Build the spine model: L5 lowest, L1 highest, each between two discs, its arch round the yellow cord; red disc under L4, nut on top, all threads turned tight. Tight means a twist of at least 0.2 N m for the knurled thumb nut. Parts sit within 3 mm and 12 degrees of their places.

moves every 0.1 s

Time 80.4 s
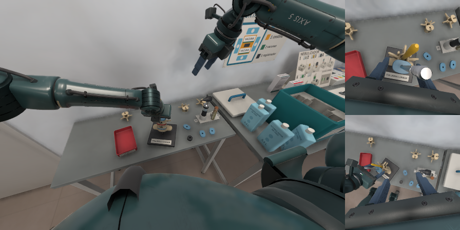C546 R532553357472591532575500566066e609525304 L491606343506586550599500487066e421532290

R507500478 L495492475
R511499467 L484488469499499500500
R512500463 L471487469499497500500
R510500468500500499500 L459487474499496500500e463484477
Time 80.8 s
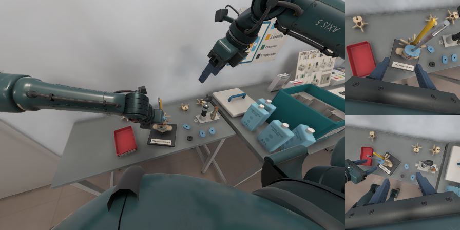C546 R536553343472591532575500566066e616527298 L481601330505587550599500490066e412528285

R507500477 L453488481498496500500
R504500487 L450488484497496500500
L451488484498496500500
L451488483498495500500
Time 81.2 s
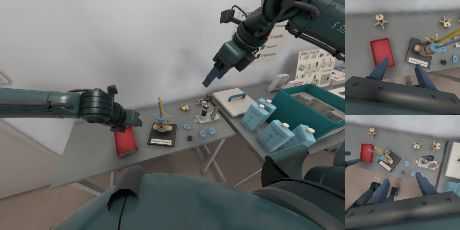C546 R537553338472591532575500566066e618528295 L460595322503588548600499496066e394523271

L451489483498495501500
L451488483498495501500
L451488483498495500500e472498453
L451488484498495500500e475500451
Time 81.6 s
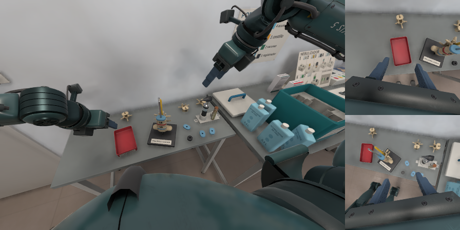C546 R537553338472591531575500566066e618528295 L438590315499589545600500503066e380522252

L452488484498496500500e479505451
L451488483498496500500e482509449
L453489484498496500500
L462491487498496500500
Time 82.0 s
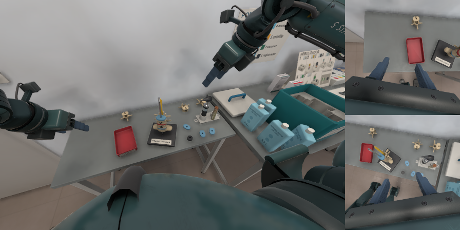C546 R537553338472591531575500566066e618528295 L418585308497590543600499509066e372525230

L473493491499497501500
L486496496
L495499499
hold
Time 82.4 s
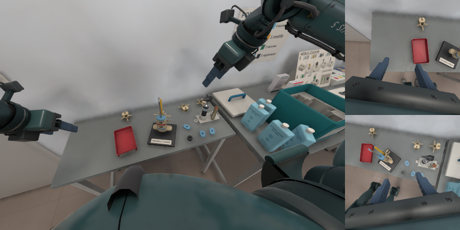C546 R537553338472591531575500566066e618528295 L412583307495591542599500511066e370528223

hold
L501499500
R500496500e501494499 L501495500e500494501
R500488500e501486499 L500488500e500486500
R500480500e501479499 L500481500e500479500
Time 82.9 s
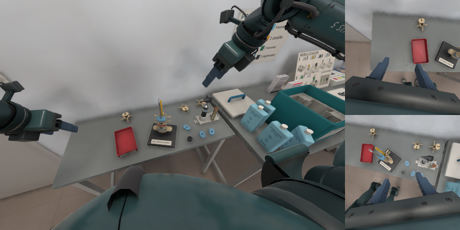C546 R537553338472591531575500566066e618528295 L412583307495591542599500511066e370528223

R500476500e500477500 L500475500e500477500
R500472500e499476501 L500472500e500476500
R500473500e499476500 L500473500e500476500
R500477500e500478500 L500477500e500478500
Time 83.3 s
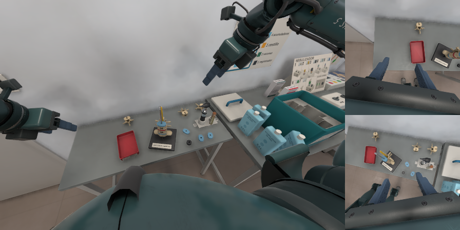C546 R537551338472591532575500566066e618527295 L412581307495590542599500511066e371527223

R500481500e500480500 L500481500e500479500
R500485500e501481499 L500485500e500480500
R500492500e502488498 L500492500e500487501
hold
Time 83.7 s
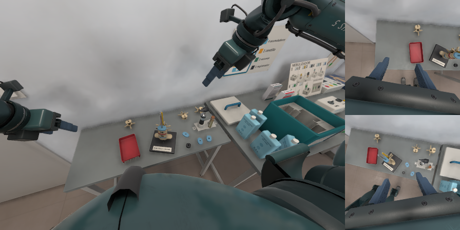C546 R537553338472591532575500566066e618527295 L412583307495590542599500511066e371527223

hold
R500500500
hold
hold
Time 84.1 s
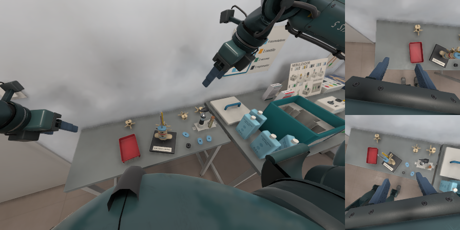C546 R537553338472591531575500566066e618527295 L412583307495591542599500511066e371527223

B502497504
B505492514
B509485526
B513479537
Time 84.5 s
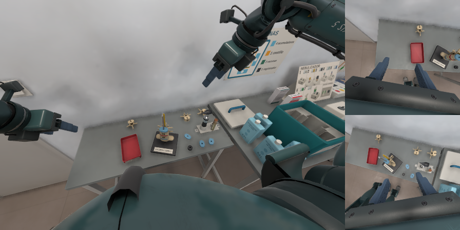C546 R537553338472591532575500566066e618527292 L412583307495590542599500511066e370527224

B516474545
B519470551
B520468555
B521467557
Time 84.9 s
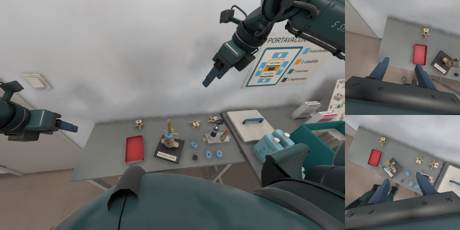C546 R537553338472591531575500566066e618527291 L412583307495591542599500511066e369527224

B520469555
B519471552
B516475545
B513479536
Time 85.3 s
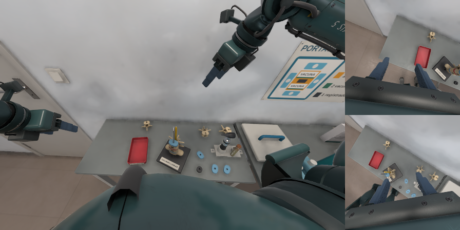C546 R537553338472591531575500566066e618527292 L412583307495591542599500511066e370527223

B509485526
B505492514
hold
hold
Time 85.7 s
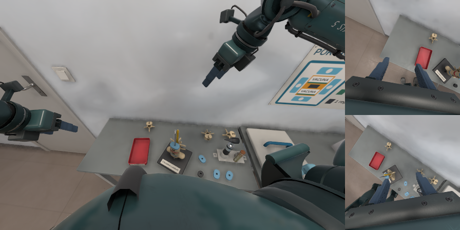C546 R537553338472591531575500566066e618527295 L412583307495591542599500511066e371527223

hold
hold
hold
hold
hold
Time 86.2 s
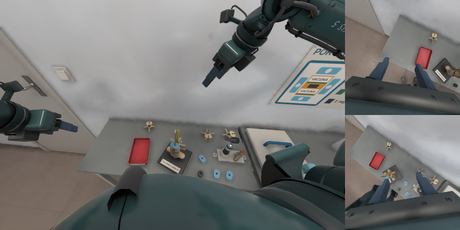C546 R537553338472591531575500566066e618527294 L412583307495591542599500511066e371527223

R508511502500497500500
R518522505500494500500
R526532508500492500500
R531538509500490501500
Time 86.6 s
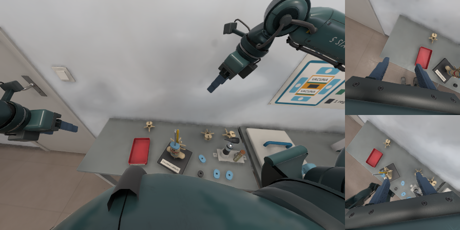C546 R542559339471591530571500571066e623533289 L412583307495591542599500511066e371527223

R532540510500489501500
R532540510500489500500
R532541510500489500500
R531541509500489500500
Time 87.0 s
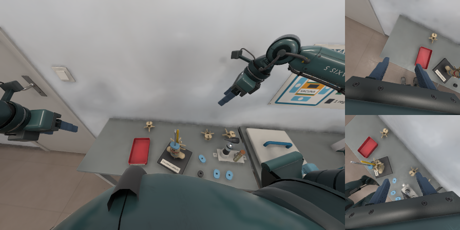C546 R558580344465591524557500582066e629540277 L412583307495591542599500511066e371527223

R531542509500489500500
R531543509501489500500
R530544509501489500500
R529544509500489501500
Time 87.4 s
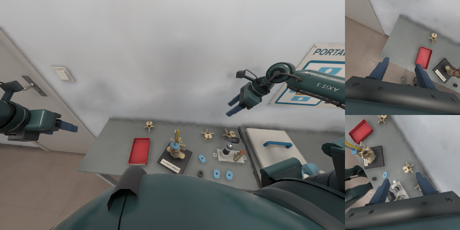C546 R572599347462591518542500591066e630542273 L412583307495591542599500511066e371527223

R528544509500489501500
R527544508501489500500
R527545508501489500500
R527545508500489500500
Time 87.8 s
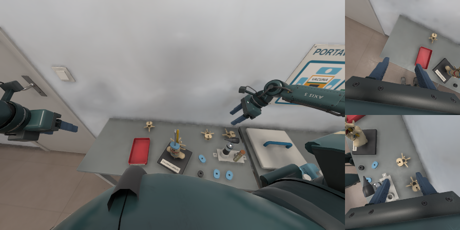C546 R585619351459591511527500596066e629543278 L412583307495591542599500511066e371527223

R527546508500489500500e489505525
R526546508501489501500e486507528
R526545509501489501500
R526544508501489500500
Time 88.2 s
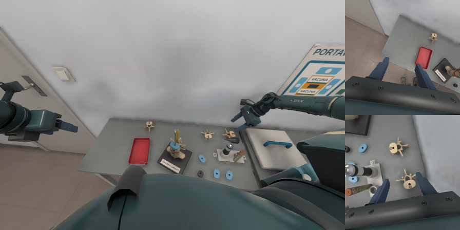C546 R597639354457590504510501599066e622547290 L412583307495591542599500511066e371527223

R521537506501491500500
R515527504501494500500
R508514503501497500500
hold
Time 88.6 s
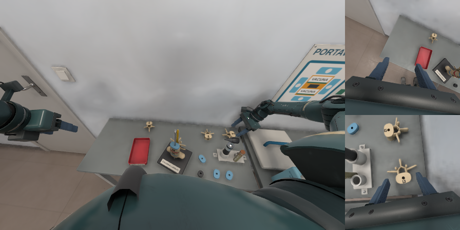C546 R604651356457590500500500600066e615556298 L412583307495591542599500511066e371527223

hold
hold
R500509499500500499500
R499518498
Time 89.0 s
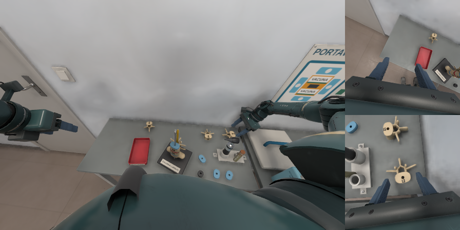C546 R604651356457590500500500600066e615556298 L412583307495591542599500511066e371527223

R497522499
R496521500
R496517500500501500500
R498512499
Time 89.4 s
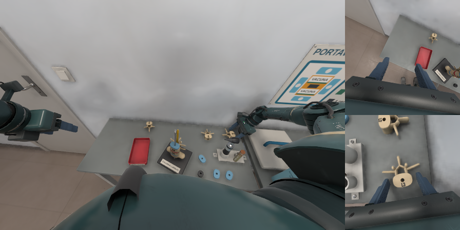C546 R603661355458591500500500600066e611563300 L412583307495591542599500511066e371527223

R499506500
hold
hold
hold
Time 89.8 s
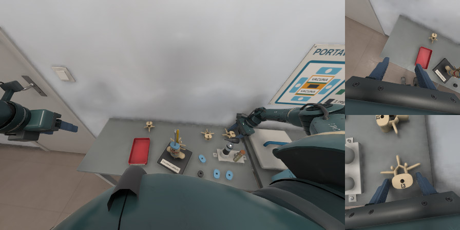C546 R603663355458591500500500600066e610564301 L412583307495591542599500511066e371527223

R500500500500500500477
hold
hold
hold
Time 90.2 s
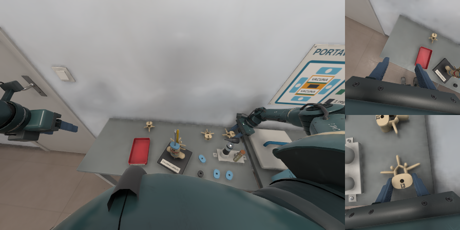C546 R603663355458591500500500600046e610564301 L412583307495591542599500511066e371527223

hold
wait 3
R499486500500500500505
R497471500500501500500
R489462499500510499500
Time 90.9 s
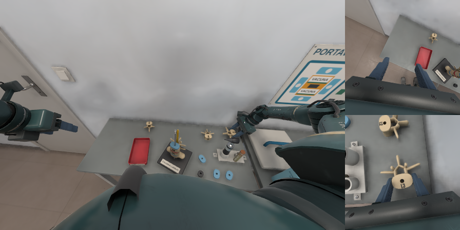C546 R602657355458591501501500600046e614559299 L412583307495591542599500511066e371527223

R478459497499520499500
R472458497499526499500
R470461496499527500500
R470464495499527500500
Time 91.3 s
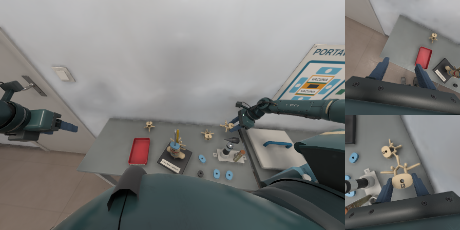C546 R591639355462591515536499593046e625546287 L412583307495591542599500511066e371527223

R471465495499527500500
R471464496499527500500
R471464496499527500500
R471463496499528499500
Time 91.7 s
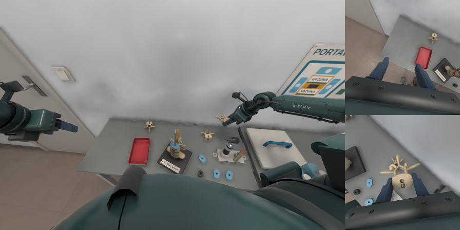C546 R577624353470591529569500572046e629543278 L412583307495591542599500511066e371527223

R470462495500530499500
R469461495500531500500
R469461495500531500500
R471464495500529500500e487488526 Le500501500
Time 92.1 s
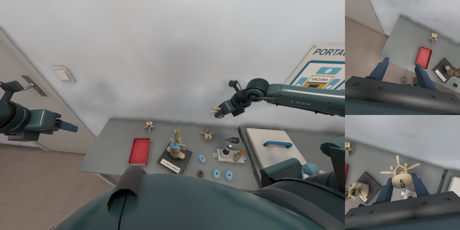C546 R564606351486591539594499535046e627542282 L412583307495591542599500511066e371527223

R476470496500523500500
R484478497500517500500
R492491498
hold
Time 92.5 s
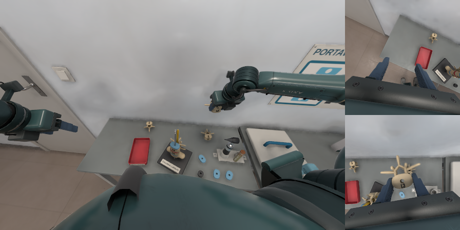C546 R556597350496591542599500510046e623537290 L412583307495591542599500511066e371528223

hold
hold
B499501500
B495505500
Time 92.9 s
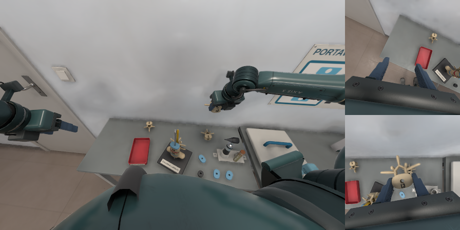C546 R556597350496591542599500510046e623537290 L412583307495591542599500511066e370528223

B487512500
B480520501
R499498497 B474526501
B469530501
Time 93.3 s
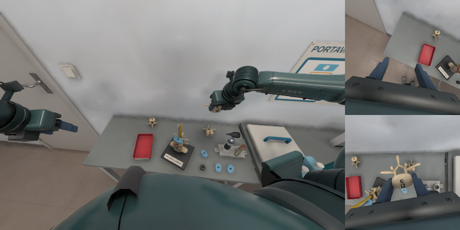C546 R556597350496591542599500510046e623537290 L412583307495591542599500511066e370527223

B467532501
B467532501
B469529501
R500500501500501500500 B473526500
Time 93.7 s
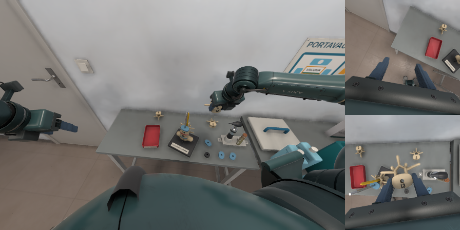C546 R556597350496591542599500510046e623537290 L412583307495590542599500511066e371528223

B479521500
B487513500
B494506501
hold
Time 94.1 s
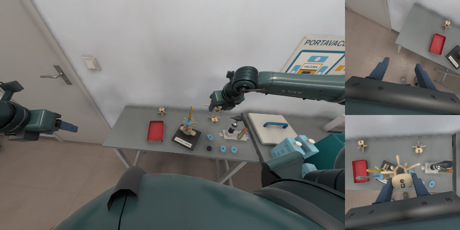C546 R556597350496591542600500509046e623537290 L412583307495590542599500511066e371528223

hold
hold
hold
hold
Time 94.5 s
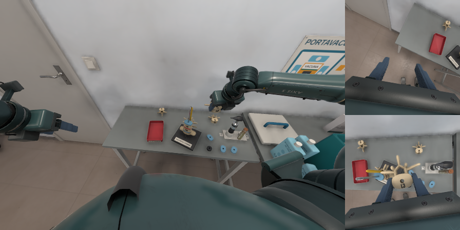C546 R556597350496591542600500509046e623537290 L412583307495591542599500511066e371528223

R494498498500507500500
R487495496500514500500
R479492494500520500500
R475491493500525500500
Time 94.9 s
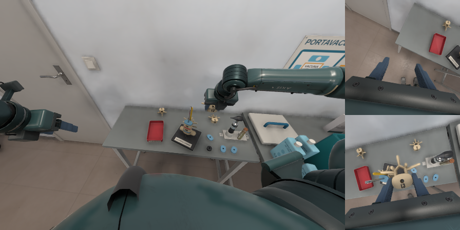C546 R549594348506591542599500486046e617535297 L412583307495591542599500511066e370528223

R473491492500528499500
R474491492500527499500
R479492493500521500500e468489524
R486494494500515500500e478491515
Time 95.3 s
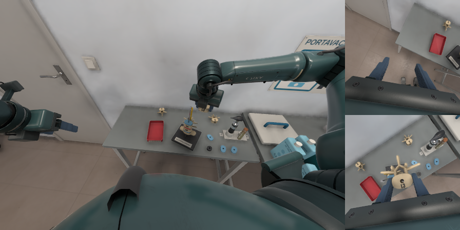C546 R539591345520591537588500452046e602530311 L412583307495591542599500511066e371528223

R493497497500508500500
hold
hold
hold
hold
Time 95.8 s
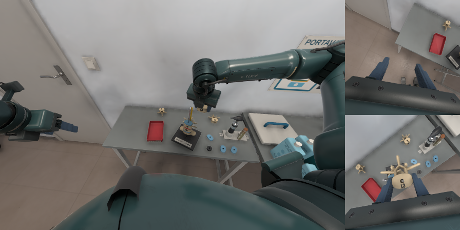C546 R538591345522591536586500449046e599529313 L412583307495591542599500511066e370528223

R494501505
R487501510
R480502515
R478502517500500501500
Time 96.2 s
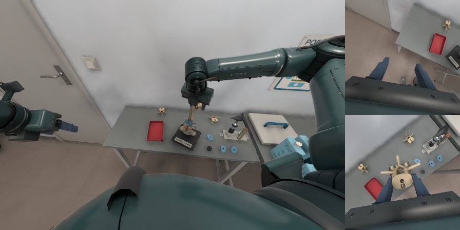C546 R532591350522591536586499449046e594529316 L412583307495591542599500511066e371528223

R480502515
R486501511
R493502506
R498503502
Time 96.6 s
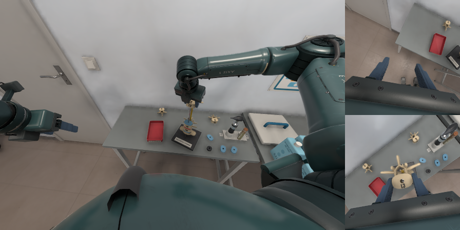C546 R527592354522591536586500449046e588530320 L412583307495591542599500511066e371528223

R500505500
R500505500
R500505500
R500505500
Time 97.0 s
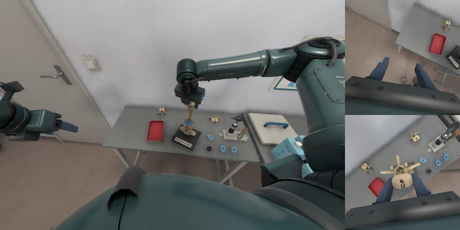C546 R527594354522591536586500449046e587531320 L412583307495591542599500511066e371528223

R500504499500500500500
hold
hold
R500510499
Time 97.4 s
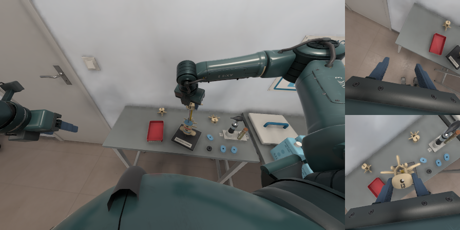C546 R527595354522591537586500449046e587531320 L412583307495591542599500511066e371528223

R500522499
R499529499e495510503
R499532499e495511503
R499533499e495514503
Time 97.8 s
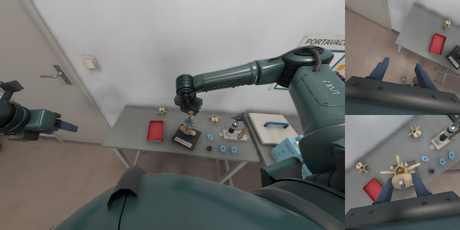C546 R527608354522590537586500449046e586535321 L412583307495591542599500511066e370527223

R499533499e495515503
R499530499
R499527499
R499521499
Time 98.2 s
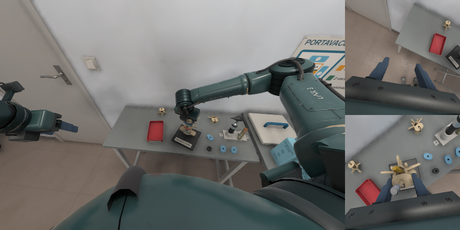C546 R527621354522590537586500449046e583542322 L412583307495591542599500511066e370528223

R499513499
R499506499
hold
hold
R499502499499500501520
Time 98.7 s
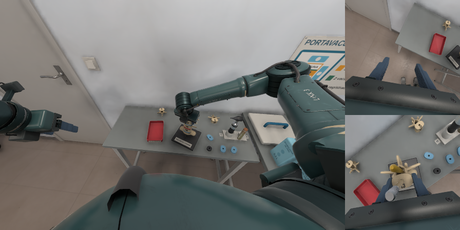C546 R527623354522590537586500449046e583544322 L412583307495591542599500511066e370528223

hold
hold
hold
R500499500
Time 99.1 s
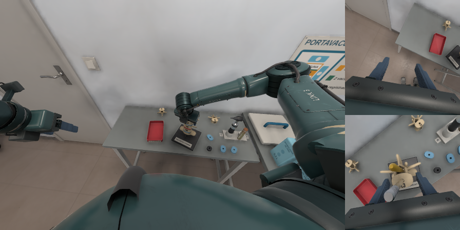C546 R527624354521591536586500449066e583544322 L412583307495591542599500511066e370528223

hold
hold
hold
R493496489
R489492475500501500500
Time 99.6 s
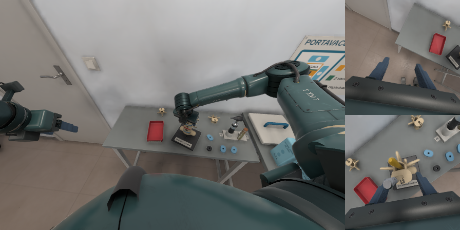C546 R525622350521591536586501449066e582544322 L412583307495591542599500511066e370528223

R499491463501507499500
R514494456501514498500e505499499
R529499456501519499500e512502495
R539504461501522498500e521505492
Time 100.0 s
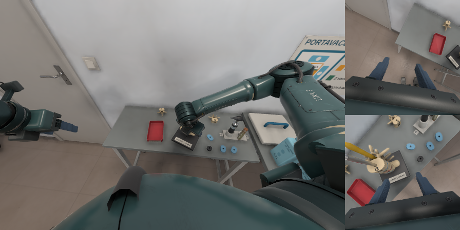C546 R533620332530590532572501431066e584544322 L412583307495591542599500511066e371528223

R546511471501524498500e528508488
R550518483501525498500e531511484
R550523495500524498500e532509482
R550526503500523498500e530508481
